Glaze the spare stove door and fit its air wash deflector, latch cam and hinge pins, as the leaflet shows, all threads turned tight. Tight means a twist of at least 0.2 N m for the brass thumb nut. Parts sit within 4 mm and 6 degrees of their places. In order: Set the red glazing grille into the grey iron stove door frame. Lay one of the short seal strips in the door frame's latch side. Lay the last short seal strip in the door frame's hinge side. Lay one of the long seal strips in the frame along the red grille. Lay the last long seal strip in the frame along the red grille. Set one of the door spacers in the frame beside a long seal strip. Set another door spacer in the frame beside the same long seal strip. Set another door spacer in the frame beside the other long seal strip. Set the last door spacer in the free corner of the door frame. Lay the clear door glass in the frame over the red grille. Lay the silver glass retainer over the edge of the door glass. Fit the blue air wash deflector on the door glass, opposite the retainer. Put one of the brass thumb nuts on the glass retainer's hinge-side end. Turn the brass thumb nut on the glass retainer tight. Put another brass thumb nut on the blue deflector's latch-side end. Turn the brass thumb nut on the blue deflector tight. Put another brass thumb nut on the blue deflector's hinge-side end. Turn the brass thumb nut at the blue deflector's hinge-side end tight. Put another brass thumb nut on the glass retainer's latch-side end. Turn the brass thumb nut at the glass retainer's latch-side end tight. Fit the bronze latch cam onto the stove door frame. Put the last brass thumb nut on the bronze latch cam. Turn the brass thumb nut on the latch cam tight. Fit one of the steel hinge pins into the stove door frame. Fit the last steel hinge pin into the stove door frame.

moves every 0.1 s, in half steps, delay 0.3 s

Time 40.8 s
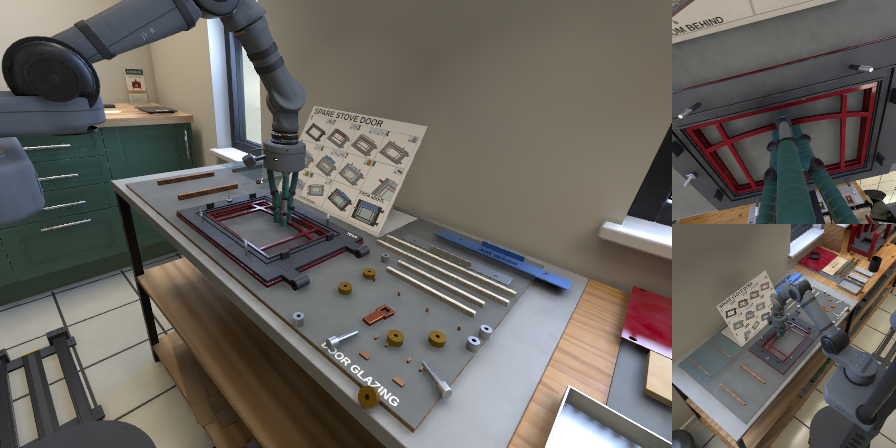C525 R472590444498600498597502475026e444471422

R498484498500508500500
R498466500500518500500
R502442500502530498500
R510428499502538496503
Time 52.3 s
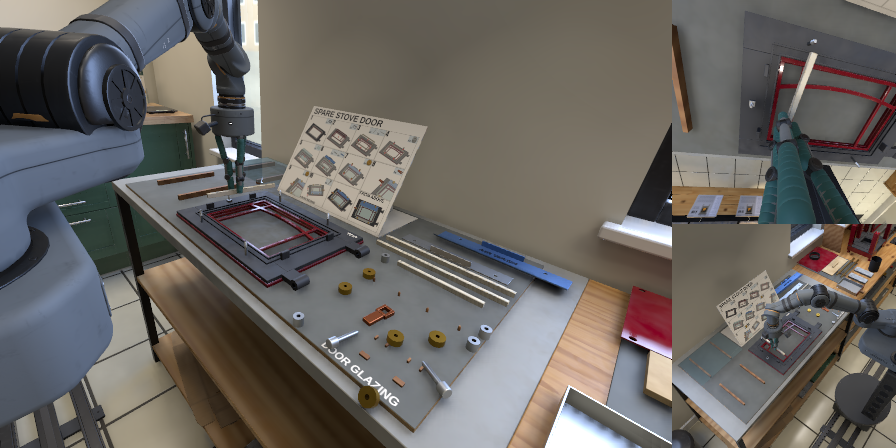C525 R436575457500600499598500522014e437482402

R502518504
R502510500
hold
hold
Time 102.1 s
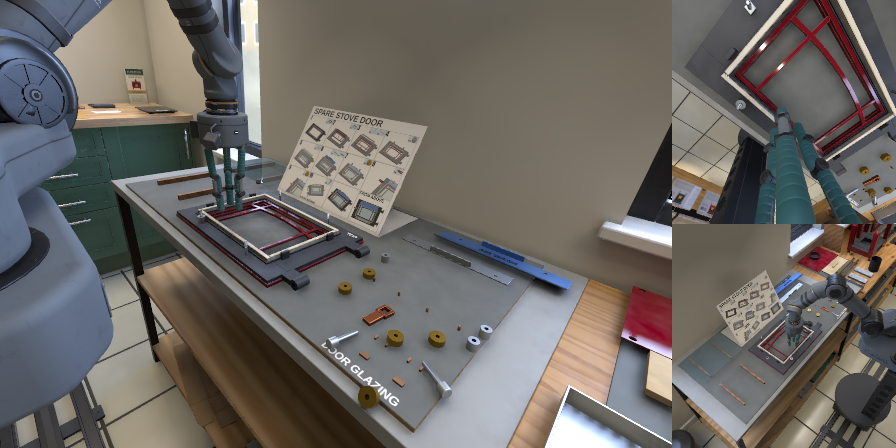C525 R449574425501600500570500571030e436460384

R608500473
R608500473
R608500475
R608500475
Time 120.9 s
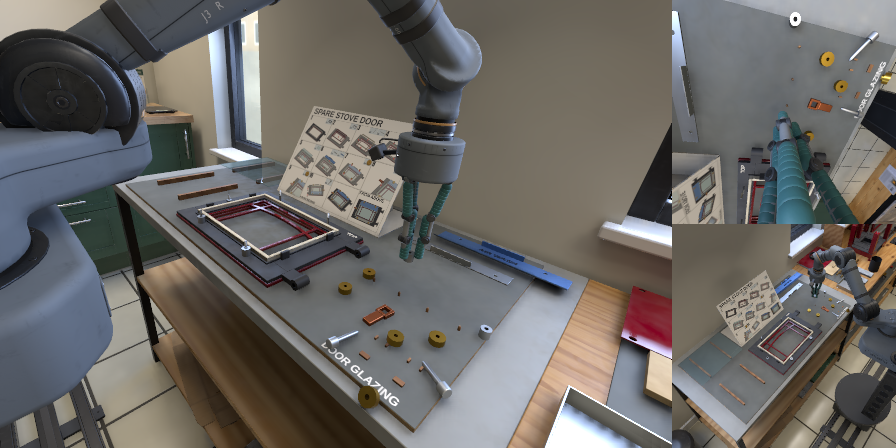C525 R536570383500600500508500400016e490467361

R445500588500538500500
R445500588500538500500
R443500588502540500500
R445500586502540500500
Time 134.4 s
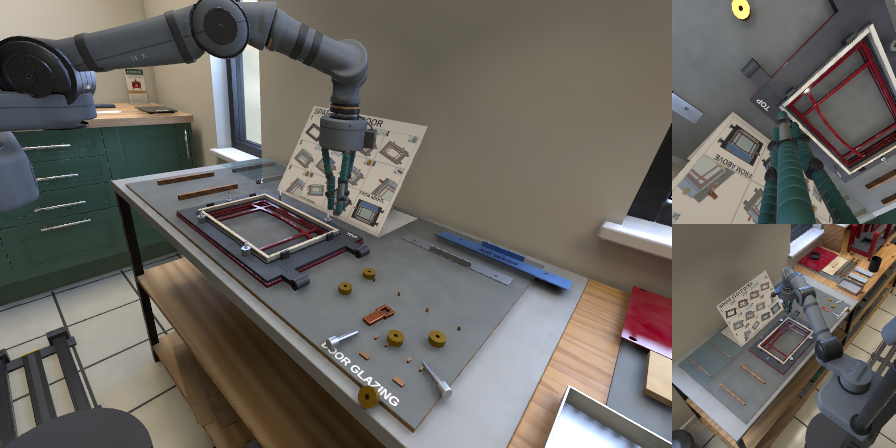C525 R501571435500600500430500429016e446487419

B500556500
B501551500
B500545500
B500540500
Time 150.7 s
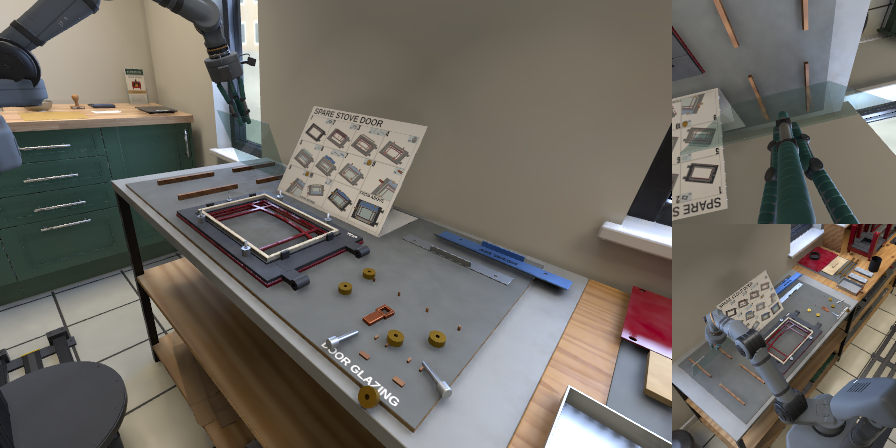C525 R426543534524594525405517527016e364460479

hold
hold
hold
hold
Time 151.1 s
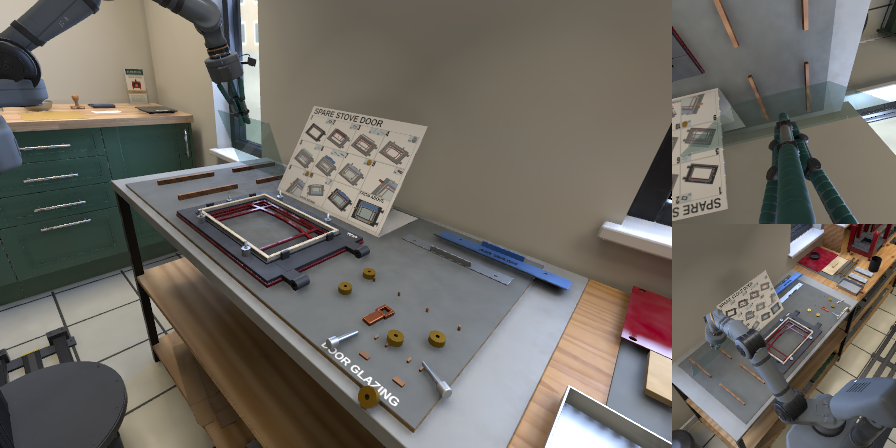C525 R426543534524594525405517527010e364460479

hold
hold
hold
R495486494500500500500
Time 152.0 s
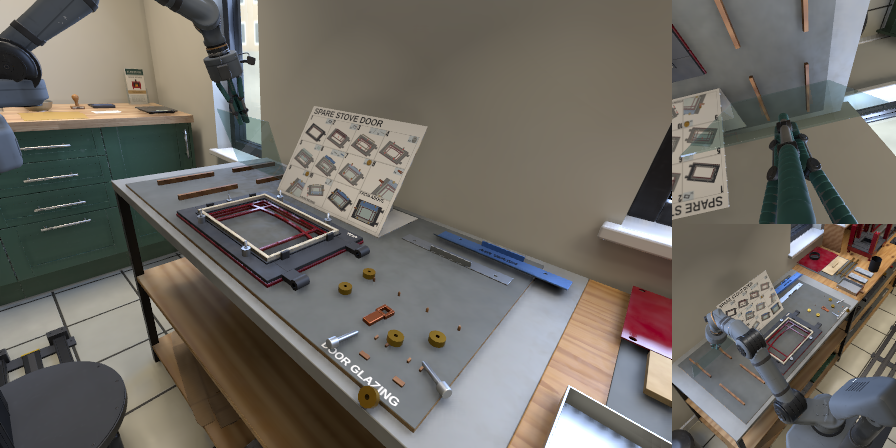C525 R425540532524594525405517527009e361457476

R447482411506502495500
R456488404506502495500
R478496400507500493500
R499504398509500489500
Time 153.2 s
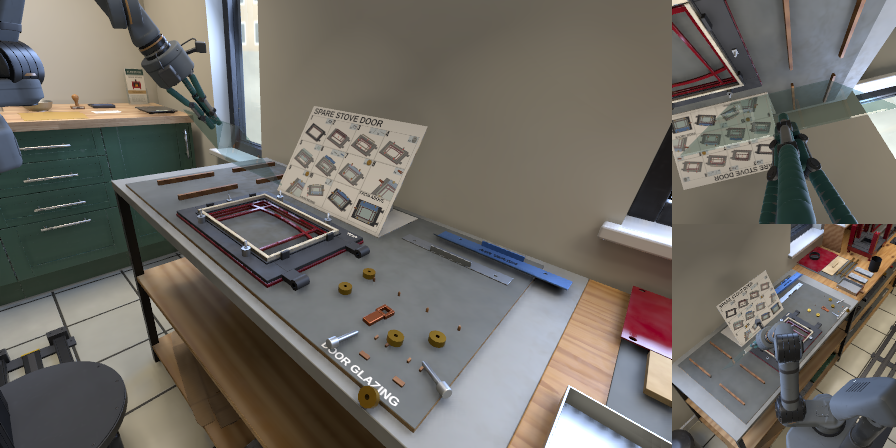C525 R422539477542578546410529532009e347444444

R549516407512502485500
R548516405514502484500
R548516405514502484500
R548518405514504484500
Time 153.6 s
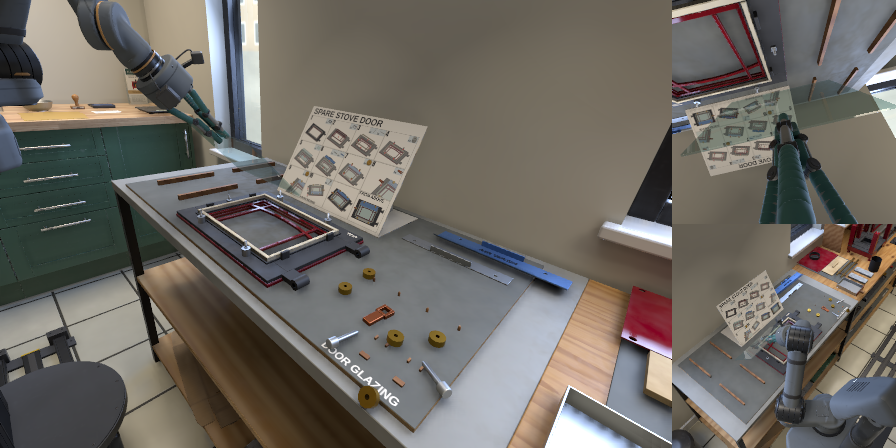C525 R432543457550569552413536535009e360450430

R549518407512504485500
R545518411512504485500
R535524430511504487500
R523530451509504489500
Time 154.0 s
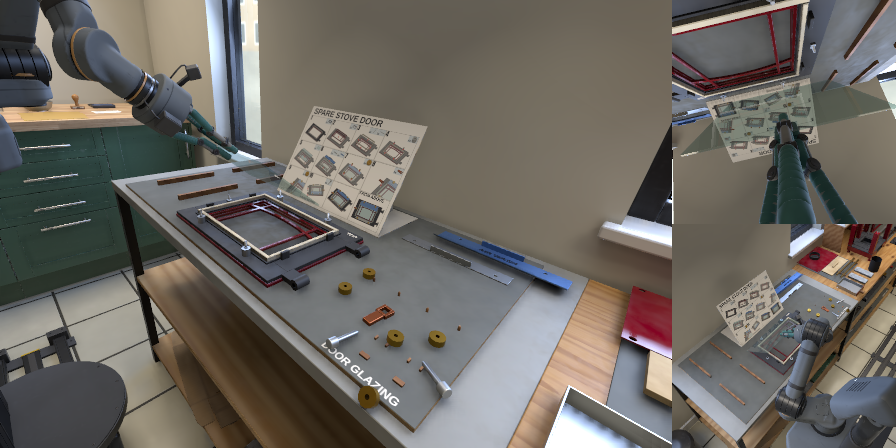C525 R444548437556559559417540539009e372461413

R510528479
R503520494
R500512500504500498500
R498506500
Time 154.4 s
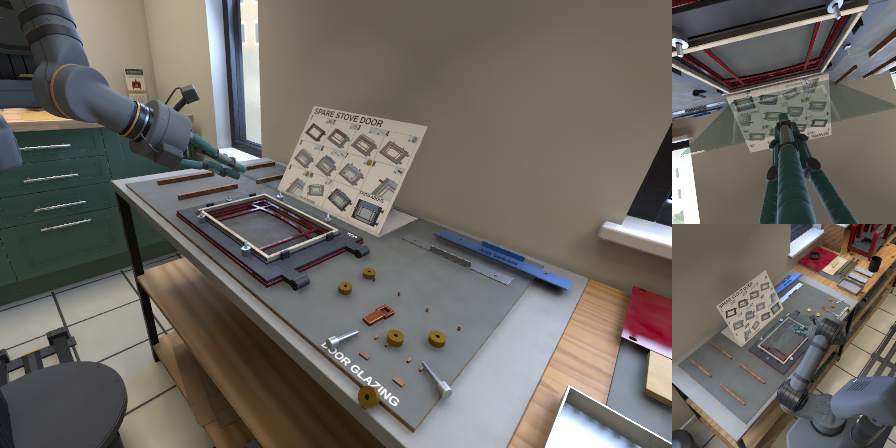C525 R451554424560551561420543542009e379471402

hold
hold
R498496500
hold
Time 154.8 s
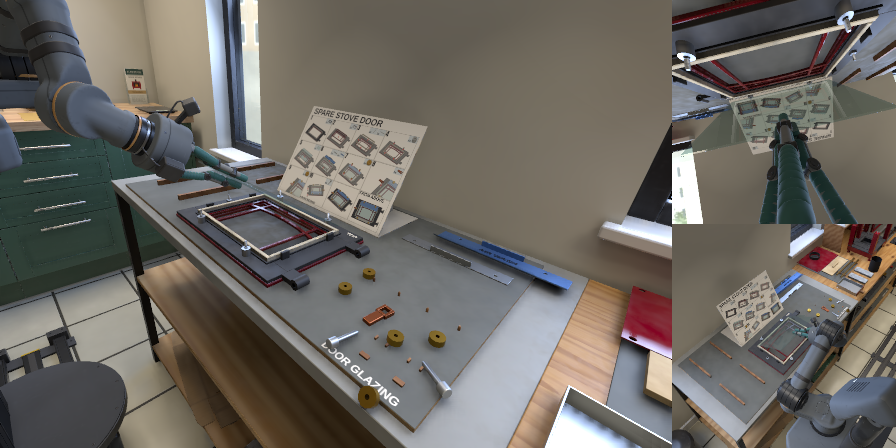C525 R451558423560551561420543542009e380473401

hold
R500496498504500496500
R500496500506500495500
hold
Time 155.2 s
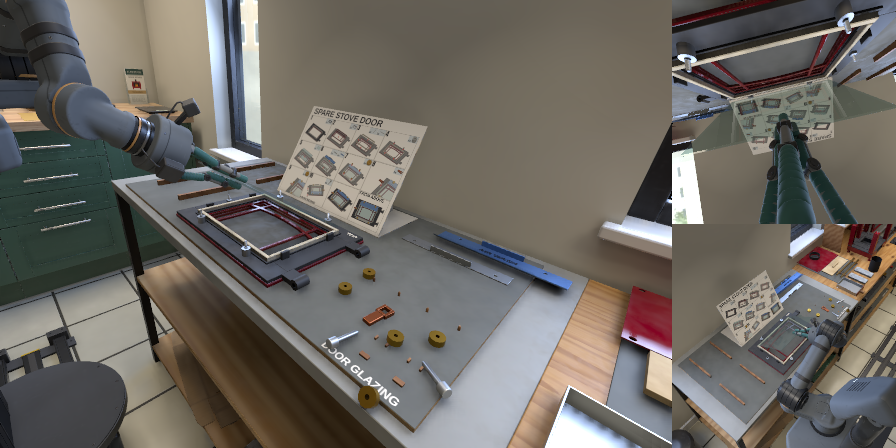C525 R451558423560551561420543542009e380473401

hold
hold
hold
hold
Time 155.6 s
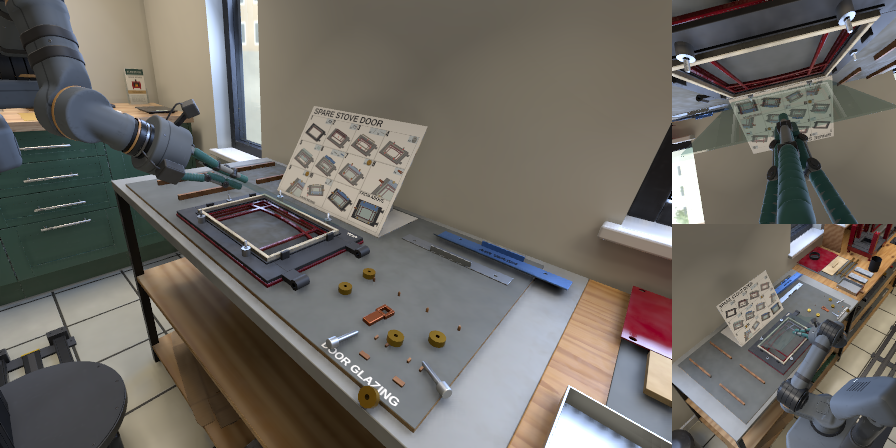C525 R451558423561550562421543543009e380474401

R498494500
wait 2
R498496498
hold
R498498500
R502504502
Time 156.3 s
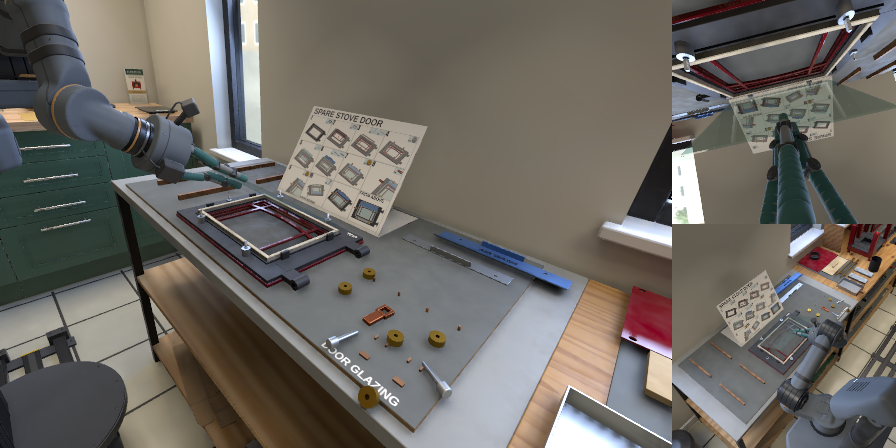C525 R451558423561550562421543543009e380474401

R505512506504498498500
R507514507
R507512505500500500510
R502504502500500498507
hold
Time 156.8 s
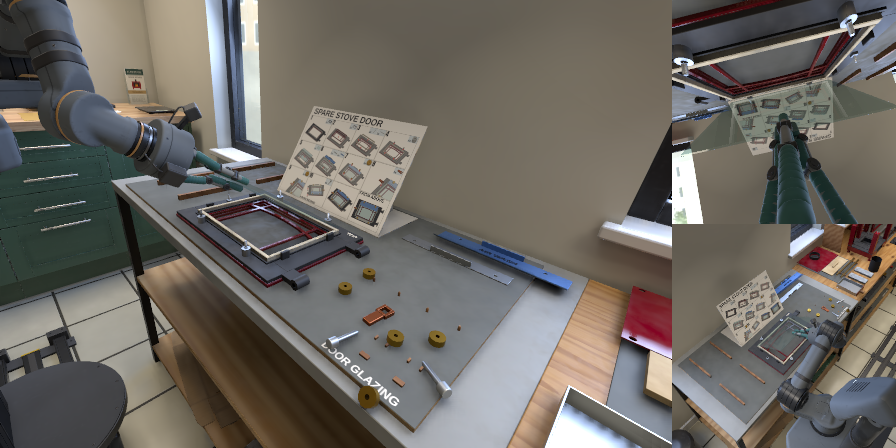C525 R452560424560550563420543542009e381476400

R498500500
R500500500500500500506
R498506498495500507500
R496512496487500513517
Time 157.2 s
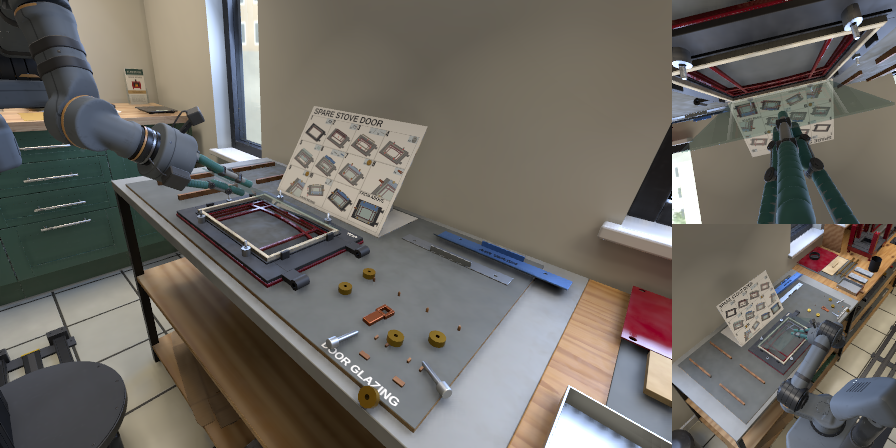C525 R452561425560550562420543542017e382477400

R494516497484500518500
R493516495482498518500
R493516493482500518500
R493518493480500520508
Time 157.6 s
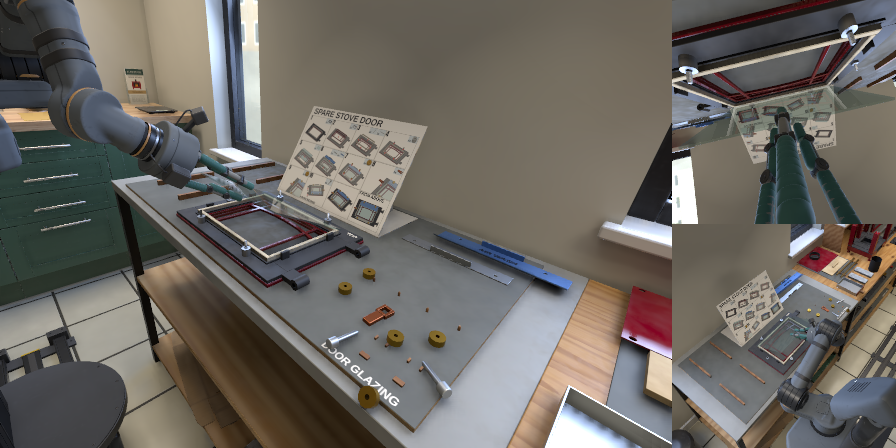C525 R452563424556559558417540539034e382473403

R491522493480500520500
R493524493482500518500
R491528491485500514500
R491528491487500511500
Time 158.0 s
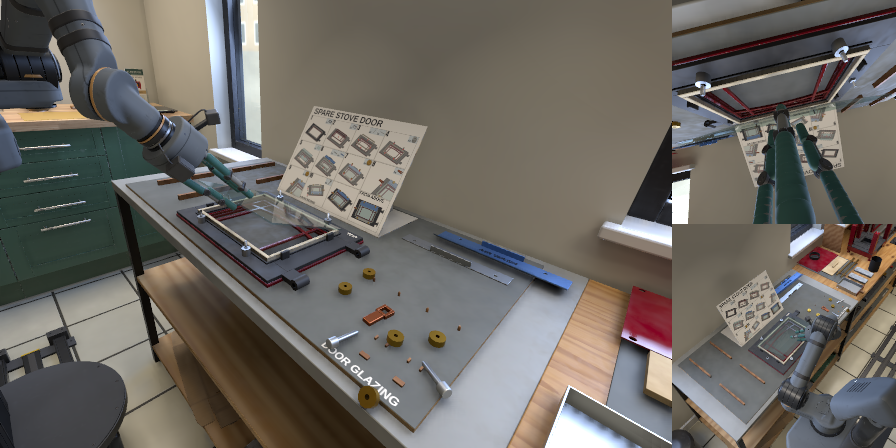C525 R450568423546574549412533533042e384469408

R493528493
R495522494
R496516496
R498508498
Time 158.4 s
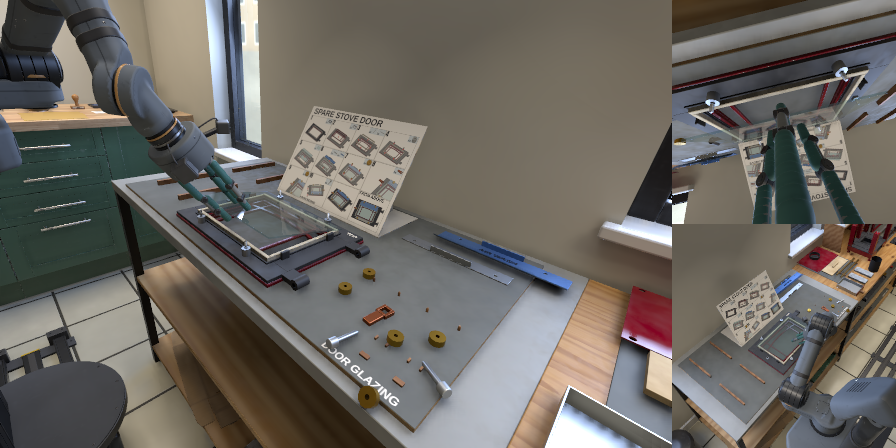C525 R449574421539582542409528531042e387469409

R498502500
hold
hold
hold
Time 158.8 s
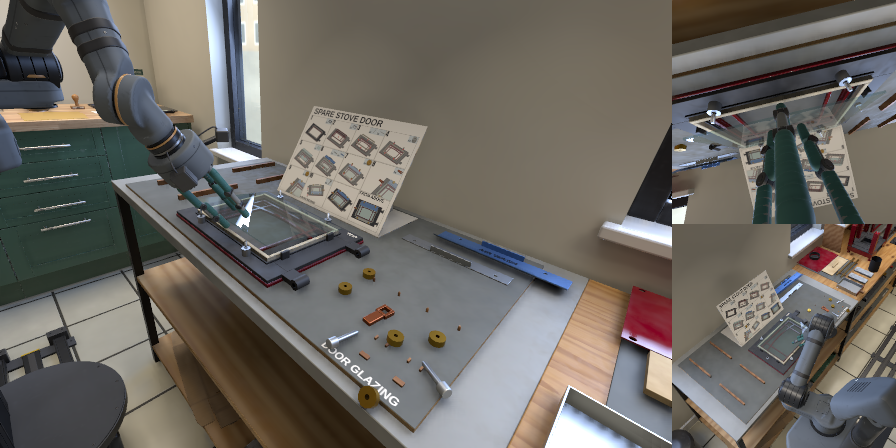C525 R448577420540582542409528531042e387471408

hold
R498506498
R498514498
R498516496498502500500
R496512496
R493508495
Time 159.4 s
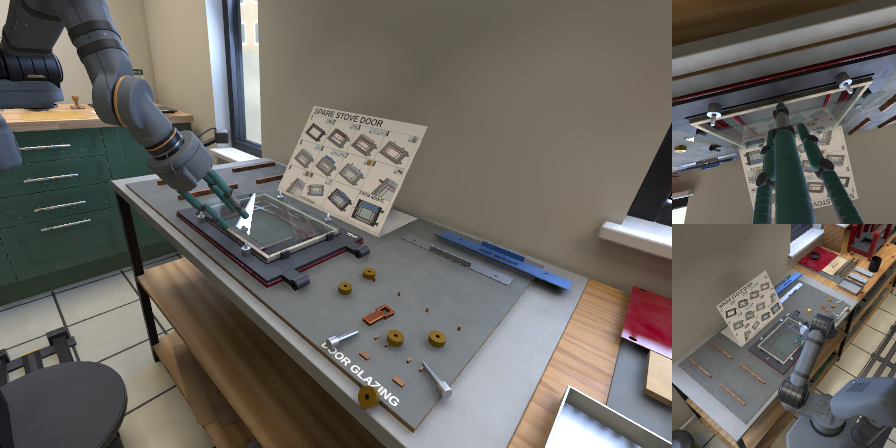C525 R448578420539582542409528531042e387472408

R493506493
R493502491
R491498491
R489490491
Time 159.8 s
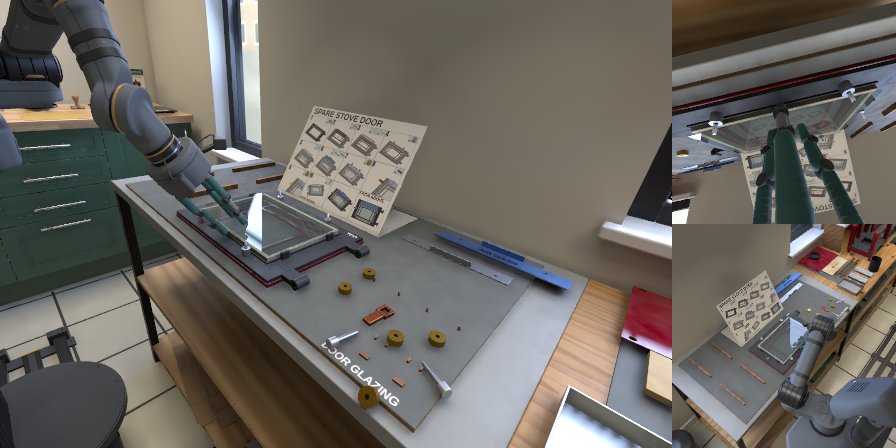C525 R447581419540582541409528531042e387473407

R489480491e486488499
R491466491e484482502
R493460493
R493466495
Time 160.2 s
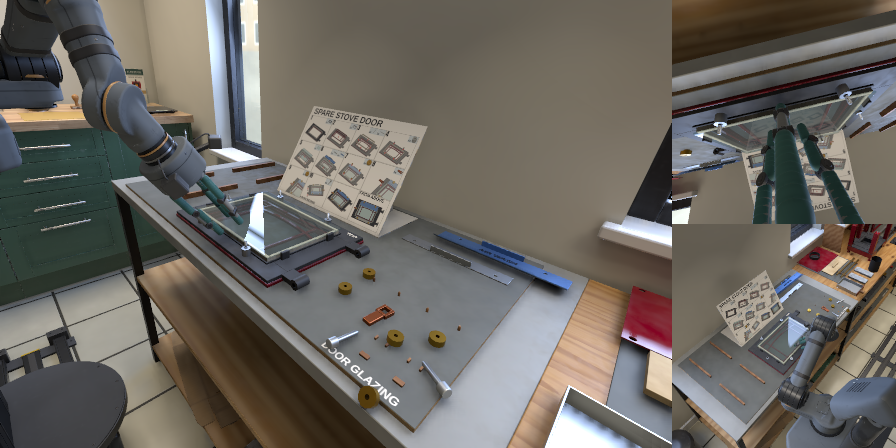C525 R445578417540582541409528531042e385472407

R496478496
R498486498
R500490498
hold
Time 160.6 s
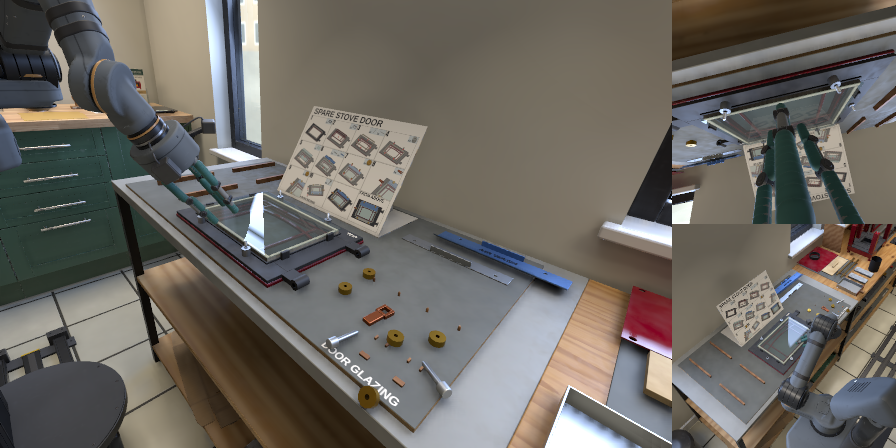C525 R443571415540582541409528531042e382467407

hold
hold
hold
hold
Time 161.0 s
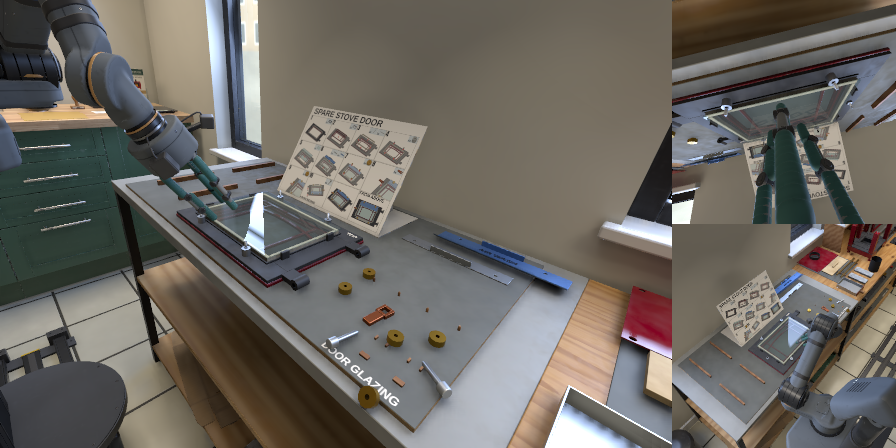C525 R443570415540582541409528531042e382466407

hold
hold
R500502500
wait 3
R496500519490486503482
R492502537481470506500
R488502558473456509500
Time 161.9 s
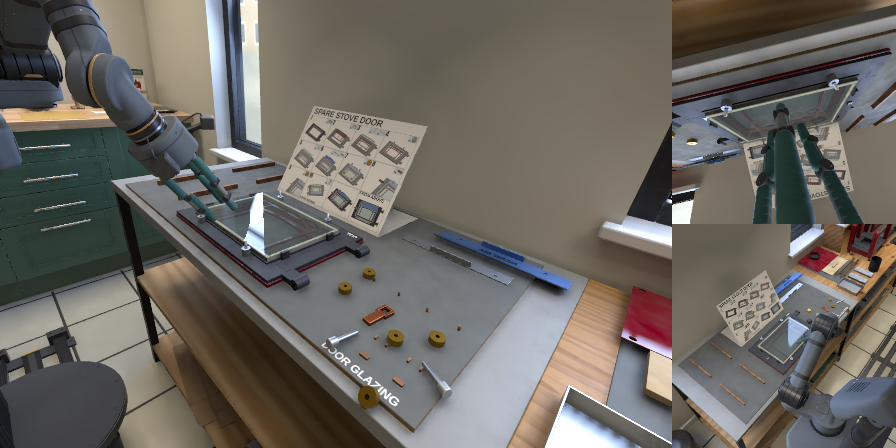C525 R443570415540582541409528531042e382466407

R485502566467448511500
R481502570463444512500
R481502570461444512500
R481502570463444512500
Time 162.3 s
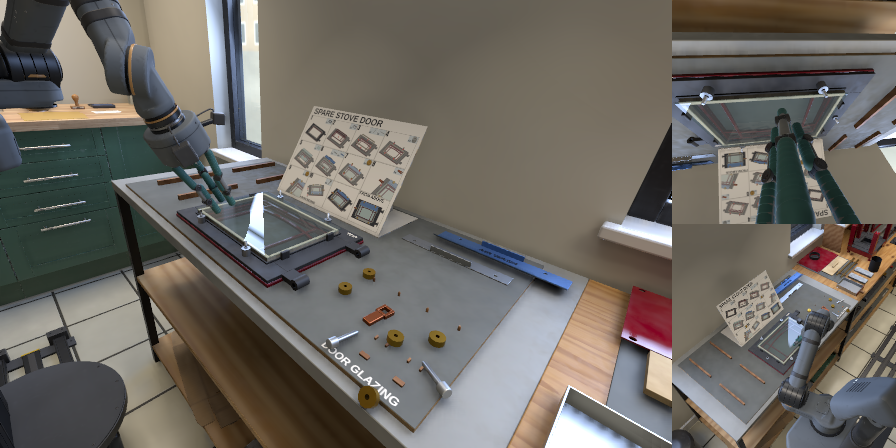C525 R440571426523591534403526498024e385463418

R483500568463444512500
R483502568467444509500
R483502572471442507500
R484500576482438500500
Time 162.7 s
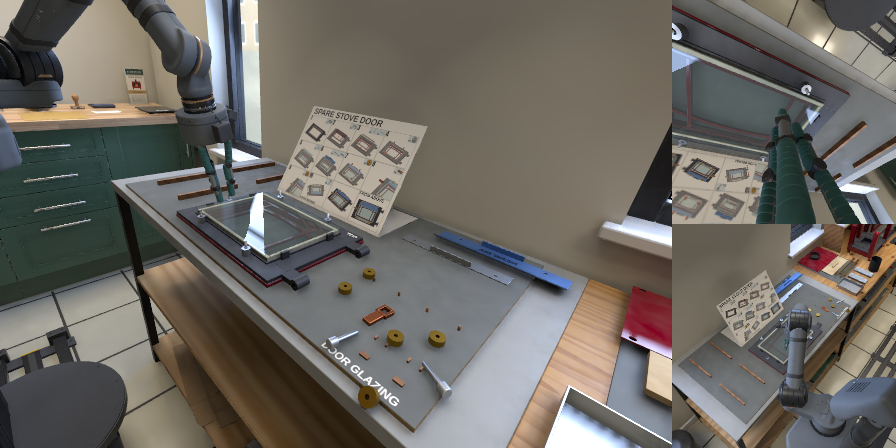C525 R437571439507598516410514458024e387461431

R484500580491436495500
R484500580497434492500
R484500580497432492500
R485500584499432494500
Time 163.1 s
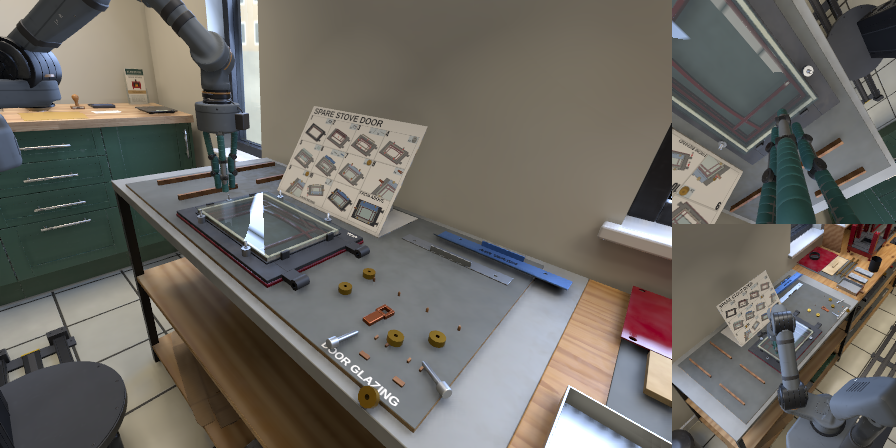C525 R433571457503600500442501418024e385461450

R483500584499434494500
R484500582499434494500
R485500584497434494500
R485500584497432492500
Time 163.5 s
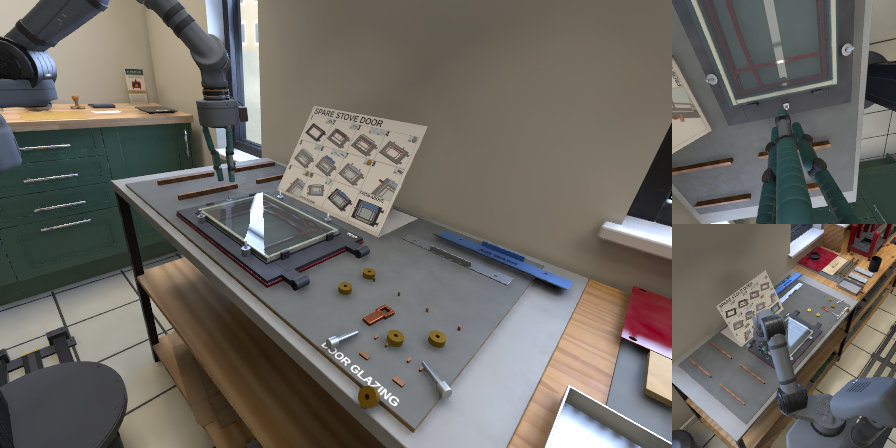C525 R429571474508600501490501401024e380460460

R485502584499432492500e478508538
R483500584499432494500
R483498584499434494500
R485500584499434494500
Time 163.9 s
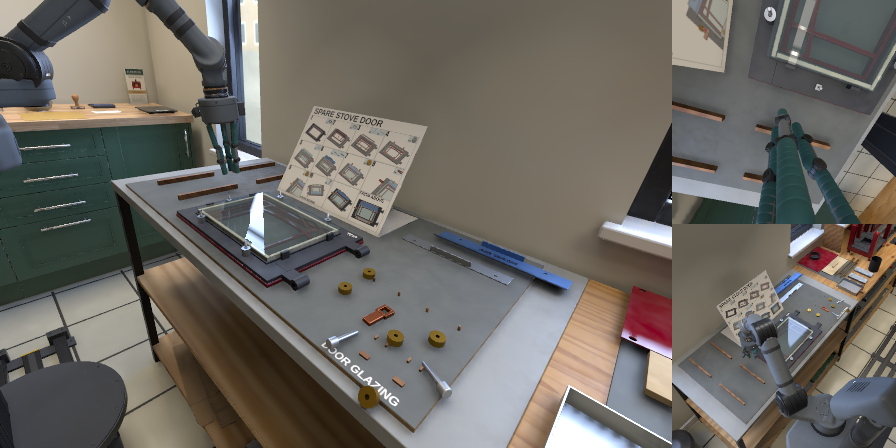C525 R425571492512599504540499408024e376461469

R485502584499434494500
R483500584499434492500
R484498580499436492500
R487500566499448494500
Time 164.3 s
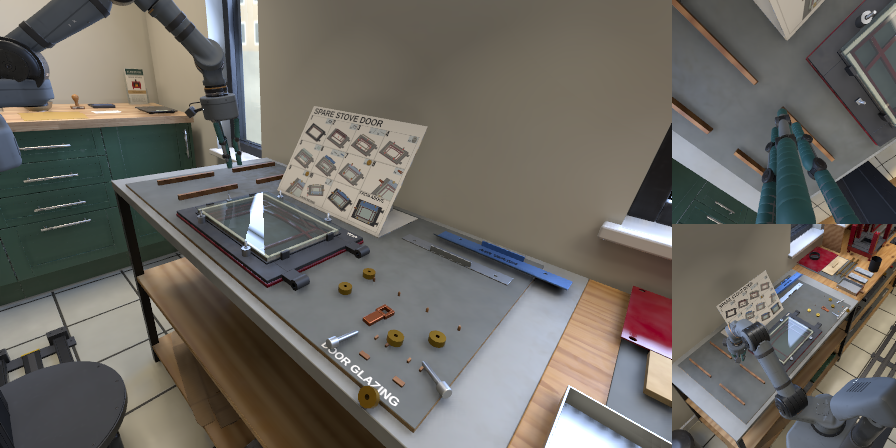C525 R421571510513599509579495438024e374463477

R493502545500464498500
R496500522502482500500
R499500506502494500500
hold
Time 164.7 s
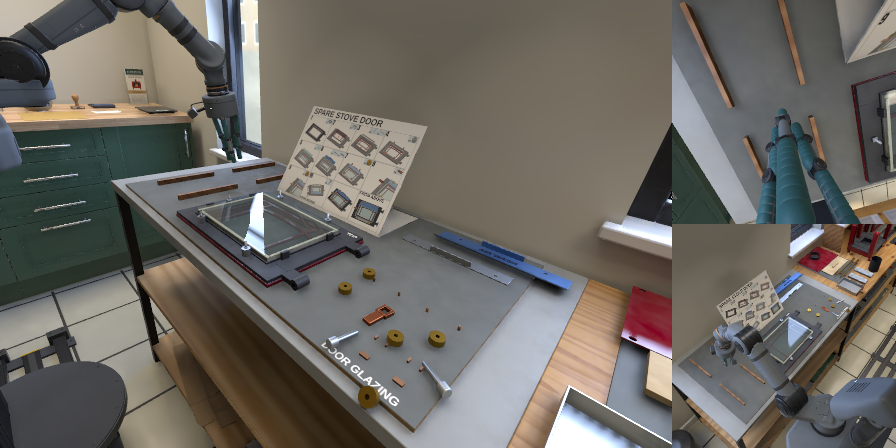C525 R418571525513598512596490473024e373466483

hold
R500500500 B500499500
B500494500
B500488500
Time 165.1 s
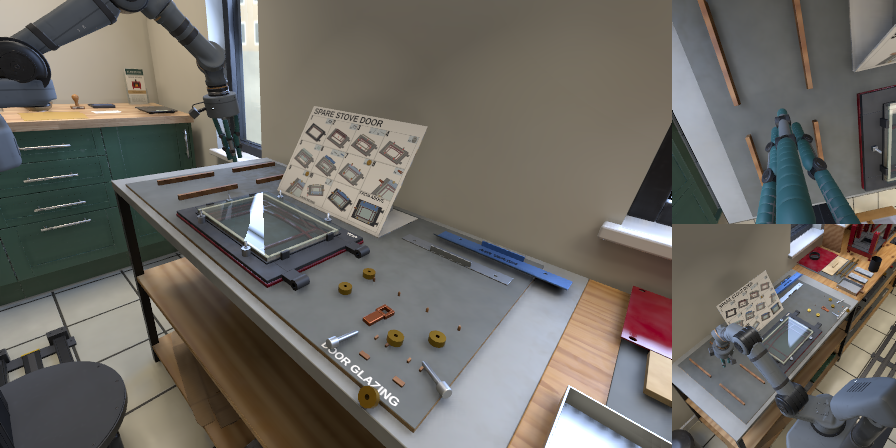C525 R418571525513598513596491475024e373466483

B500482500
B500476500
B500469500
B500463500
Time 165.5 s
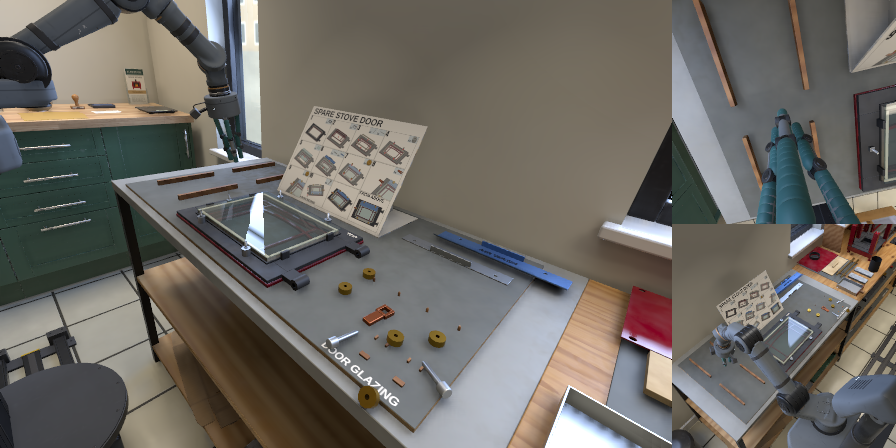C525 R421571522513598513596490475024e376466480

B500458500
B500453500
B500449501
B500444501
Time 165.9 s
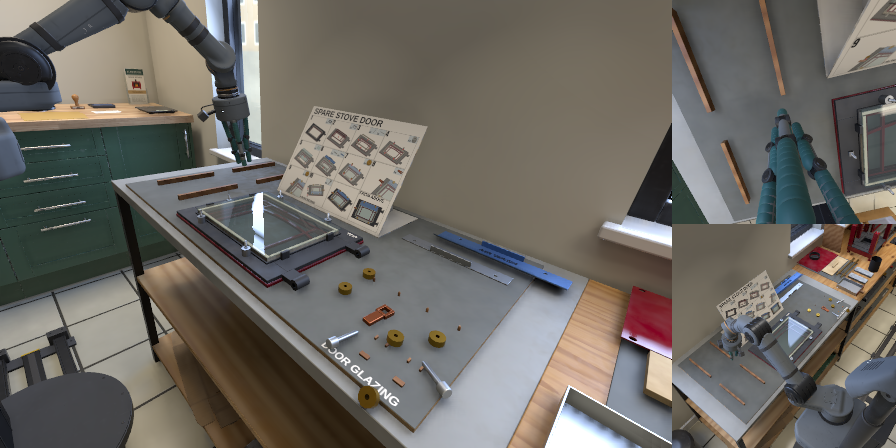C525 R432571512513598513596491475024e387466469

B500440500
B500436500
B500433500
B500431500
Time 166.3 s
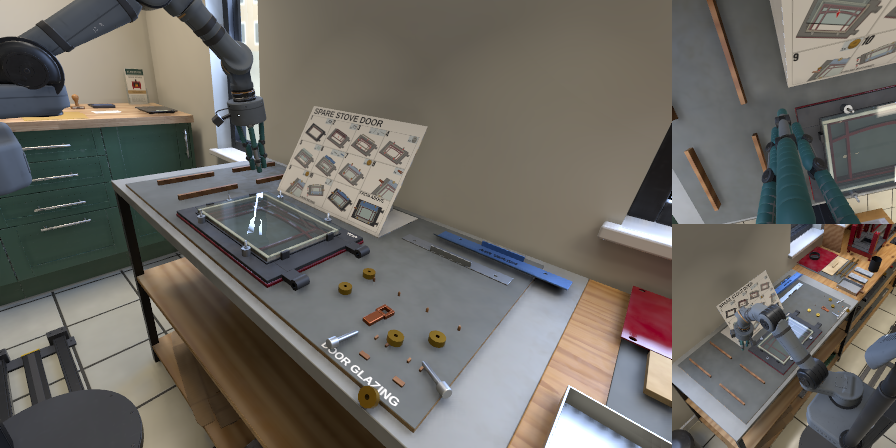C525 R446571498513598513596491475024e399466457

B500429500
B500428501
B499426501
B499426500
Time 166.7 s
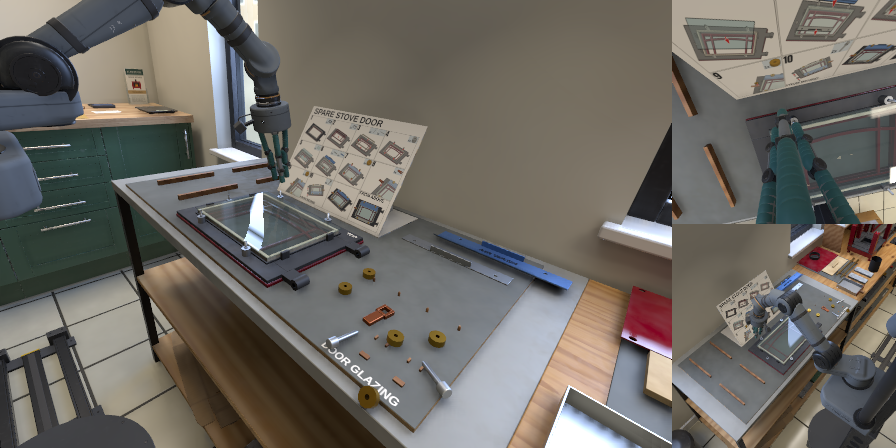C525 R470571475513598513596491475024e425466432

B500426500
B500427500
B500428501
B500429501
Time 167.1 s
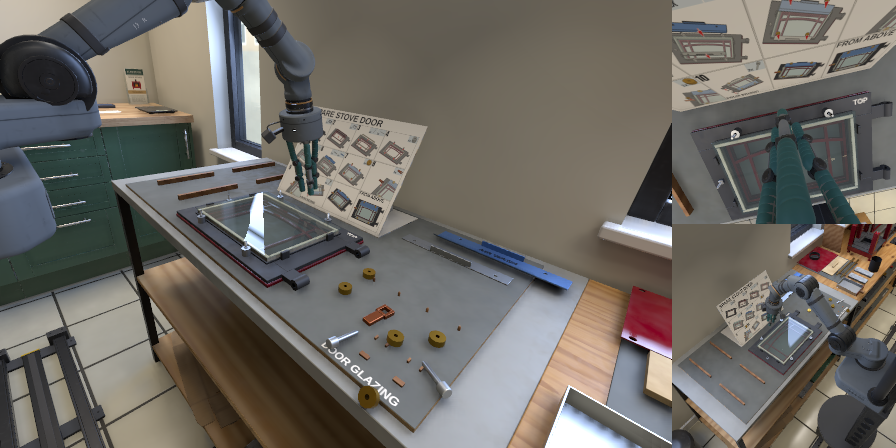C525 R493571452513598514597491476024e448466410

B500432500
B500435500
B499438500
B499441500
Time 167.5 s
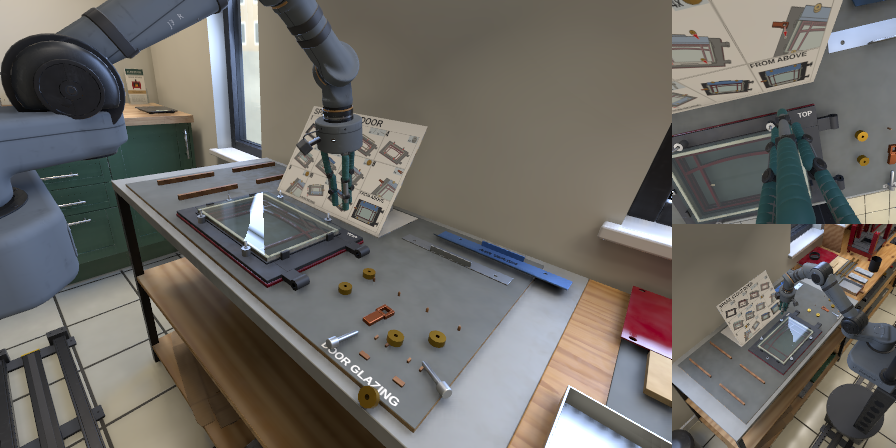C525 R515571431513598514597491476024e470466388

B500446500
B500451501
B500456501
B500460500
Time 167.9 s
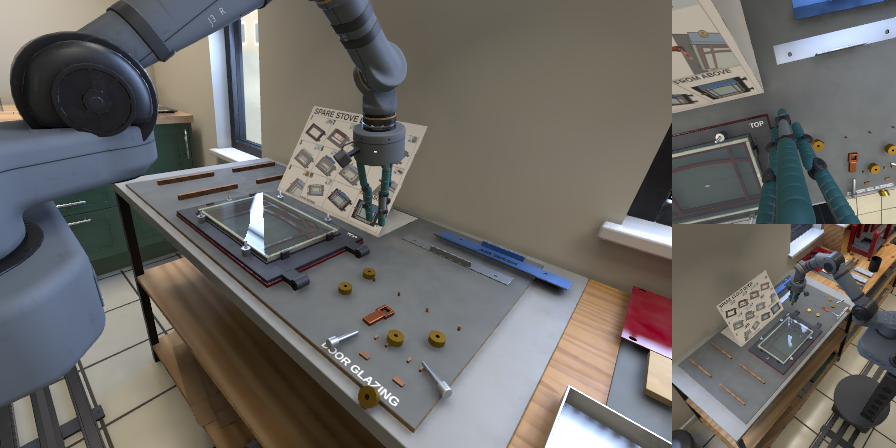C525 R533571413513598514597491476024e488466370

B500466500
B500472500
B499478500
B500484500
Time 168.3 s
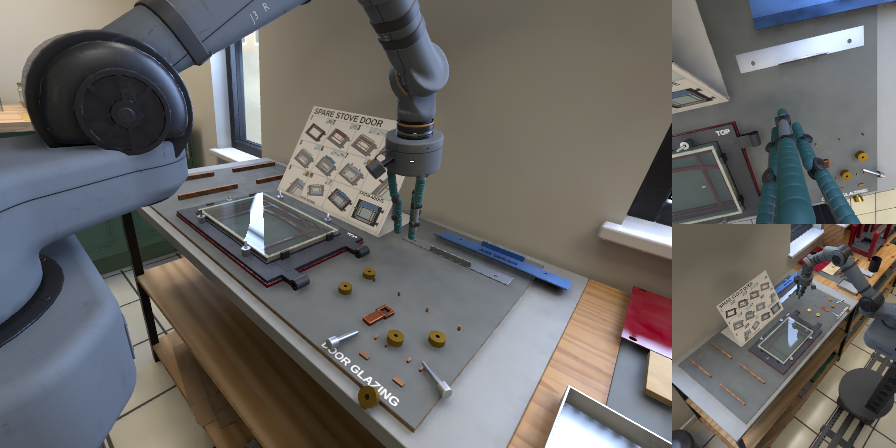C525 R545571401513598514597491476024e500466358

B501490500
hold
hold
hold
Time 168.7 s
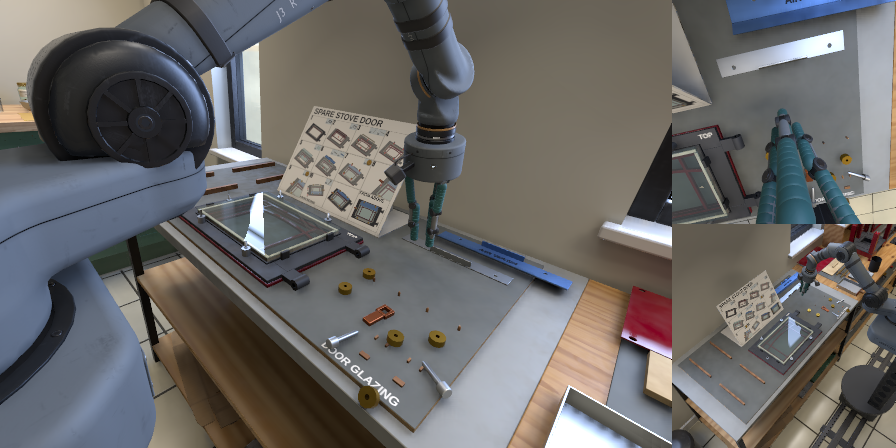C525 R551571396513598514597491476024e505466353

hold
hold
R513500507493500509500
R526500515486500516500
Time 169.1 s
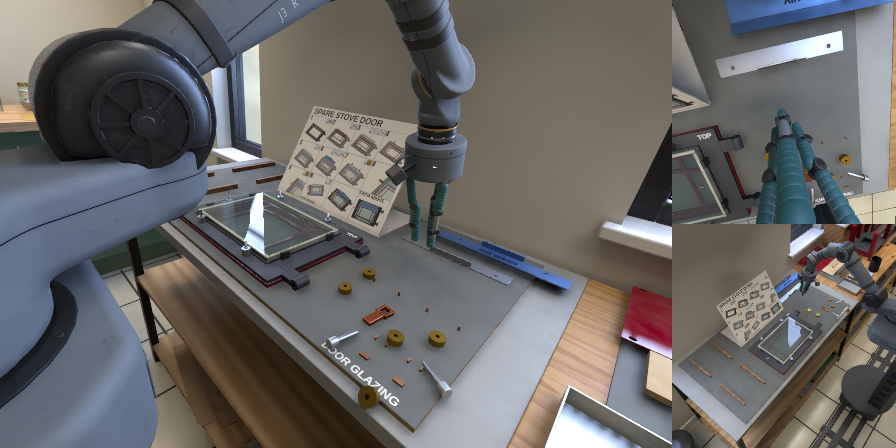C525 R550571396513598514597491476024e505466353

R547502529487500513500
R562504540494502505500
R571508545507502493500
R569514545518500482500
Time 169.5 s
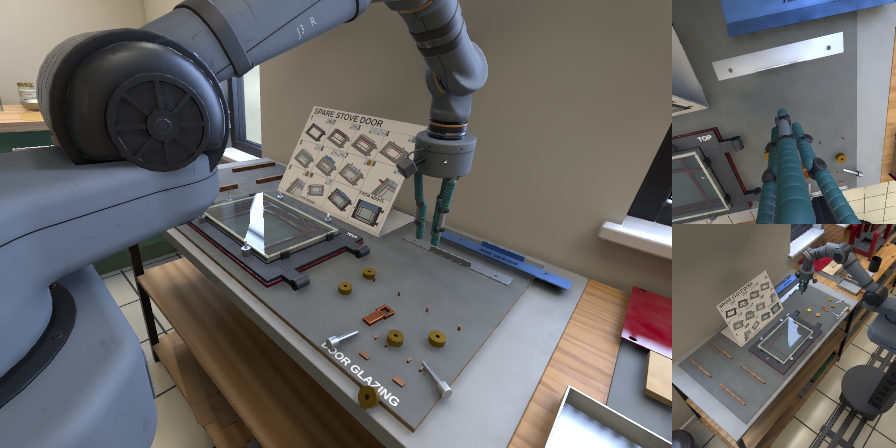C525 R556571400505600506597496476024e513476357

R552524533516500484500
R526532519
R511530509
R504522504
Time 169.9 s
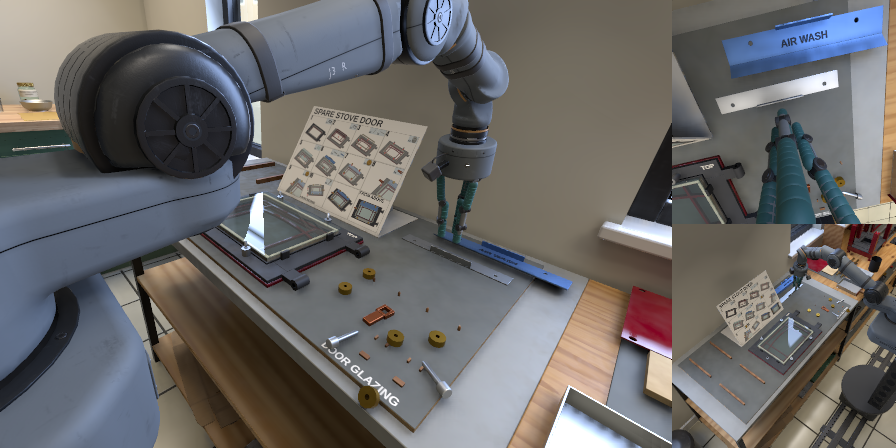C525 R569574408512598513596491475024e520487359

R500512502
R500508500
hold
R500502500
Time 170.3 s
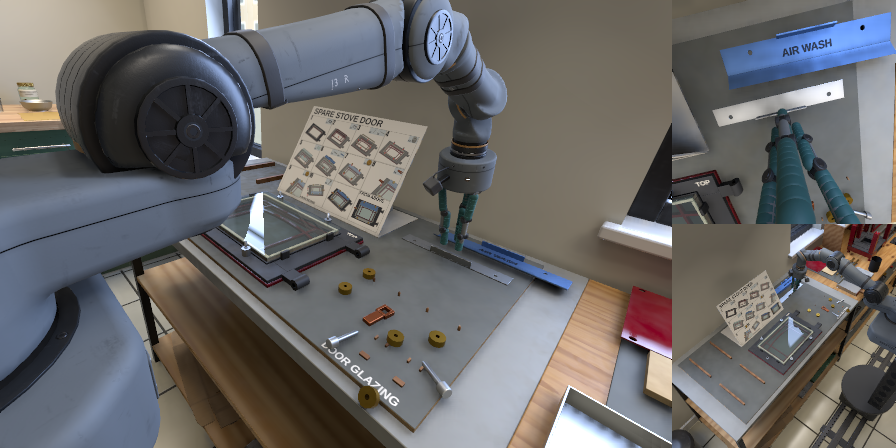C525 R570579409513598514596491475024e521490359

hold
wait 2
R500510502
R500522504498500502500
R501530506
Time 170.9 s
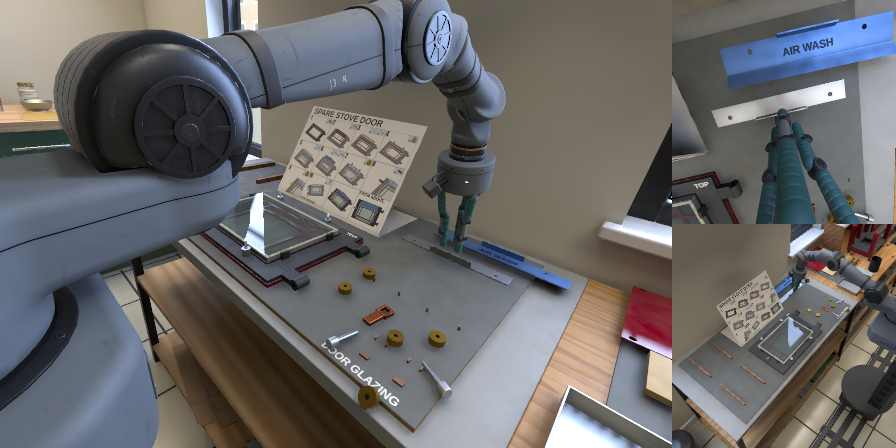C525 R570580409513598514596490475024e521490359

R503532506498500502500
R502526504
R502520502
R496512496498500502500
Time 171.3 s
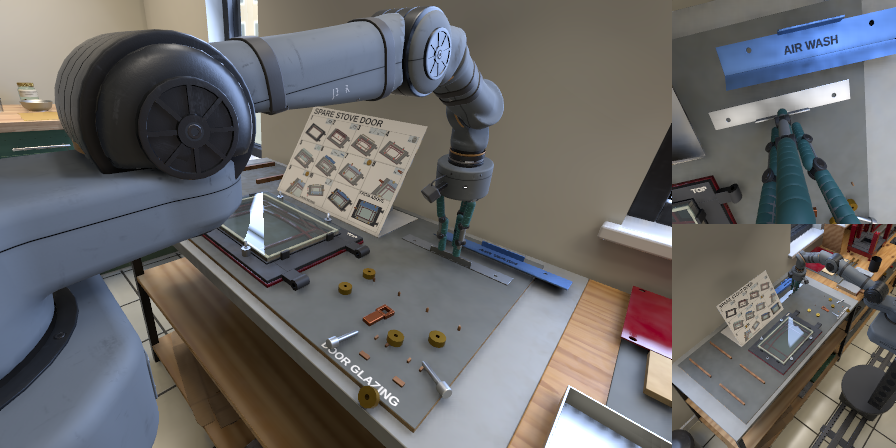C525 R570585410512598513596491475024e522497360

R489506489494500505500
R480502480493500507500
R473502475489500511500
R471502471489500511500
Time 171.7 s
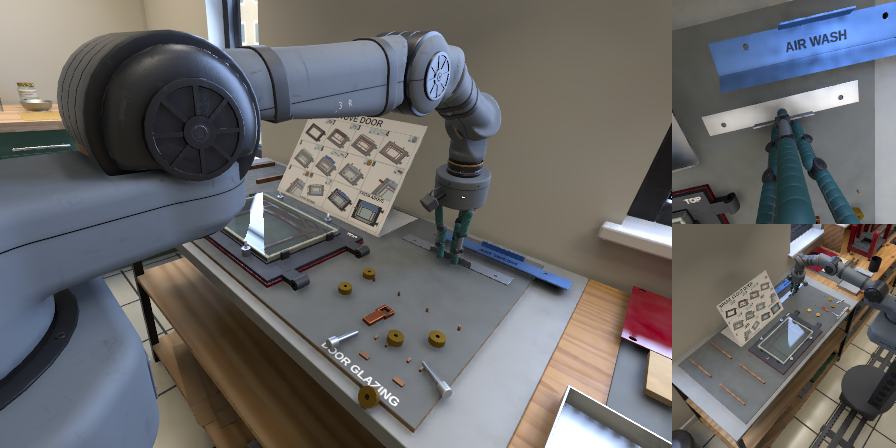C525 R570589410511599511597492475024e523500360

R473504473489500511500
R478502478491500509500
R484502486493500507500
R491502493
